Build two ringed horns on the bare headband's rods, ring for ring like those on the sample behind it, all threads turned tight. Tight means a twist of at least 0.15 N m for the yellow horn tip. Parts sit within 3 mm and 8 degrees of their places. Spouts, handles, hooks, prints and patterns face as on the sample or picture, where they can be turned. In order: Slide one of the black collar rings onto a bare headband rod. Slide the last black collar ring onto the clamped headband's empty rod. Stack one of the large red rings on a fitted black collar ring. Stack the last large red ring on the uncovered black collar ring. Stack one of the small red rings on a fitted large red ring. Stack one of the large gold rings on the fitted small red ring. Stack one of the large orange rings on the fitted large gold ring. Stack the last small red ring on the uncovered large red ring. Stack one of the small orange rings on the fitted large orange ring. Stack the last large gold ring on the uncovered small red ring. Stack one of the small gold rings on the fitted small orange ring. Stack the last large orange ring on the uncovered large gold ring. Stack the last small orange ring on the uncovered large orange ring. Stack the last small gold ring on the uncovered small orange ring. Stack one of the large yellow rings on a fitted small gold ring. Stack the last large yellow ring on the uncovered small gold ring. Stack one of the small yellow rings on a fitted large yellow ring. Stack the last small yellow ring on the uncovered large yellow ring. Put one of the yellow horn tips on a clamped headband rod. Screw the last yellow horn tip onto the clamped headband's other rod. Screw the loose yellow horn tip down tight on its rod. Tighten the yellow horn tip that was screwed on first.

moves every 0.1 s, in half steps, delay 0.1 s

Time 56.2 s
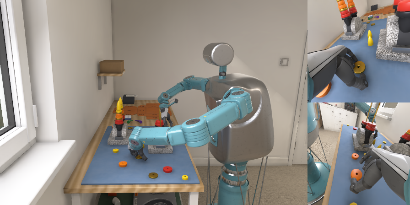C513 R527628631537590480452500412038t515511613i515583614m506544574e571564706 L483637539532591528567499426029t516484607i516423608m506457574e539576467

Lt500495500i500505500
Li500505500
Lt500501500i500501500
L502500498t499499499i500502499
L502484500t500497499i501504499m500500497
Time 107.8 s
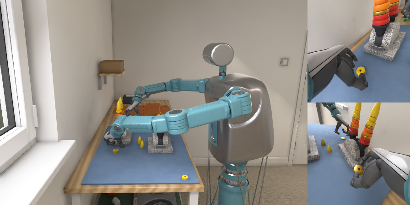C513 R471617632525591466419500441017t517524606i517568608m506544568e543567689 L450629556520591537588500453031t516485607i516421609m506457574e524574495

R547438417498490498500t500504499i501493498m500500497e494466498
R547440417500490498500t500504498m500500497
R545436417500490500500m500501498
R545436417498490500500i501493497
R545438417498488500500
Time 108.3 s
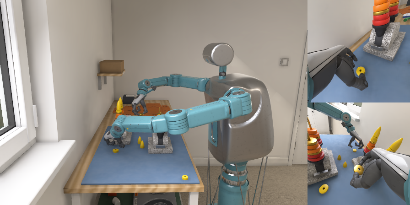C513 R483601610528591469425500434017t518524607i517568608m506545563e542558689 L450629556520591537588500453031t516485607i516421609m506457574e524574495

R545438417500488500500e478464474
R545438417500490498500e476456468
R547438417500490498500
R547440417500490500500
R547446415498490500500
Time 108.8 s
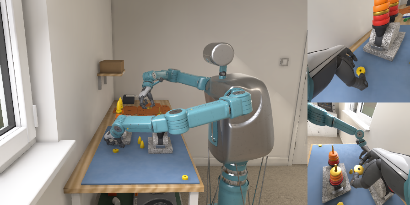C513 R495584588531591472432501427017t518524607i517568608m506545563e536548681 L450629556520591537588500453031t516485607i516421609m506457574e524574495

R549458409498490500500
R551474405500492500500e473466444
R553488405500494500500t499502499i501495498e475464438
R543508423500496500500i501496498
R527524452498496500500t499501499m500500501
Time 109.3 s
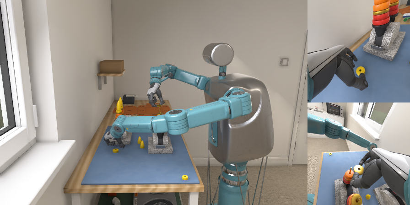C513 R508577565533591474437501422017t518524607i517568608m506545563e529539667 L450629556520591537588500453031t516485607i516421609m506457574e524574495

R512528478m500499502
R504518492m500499503
hold
hold
hold
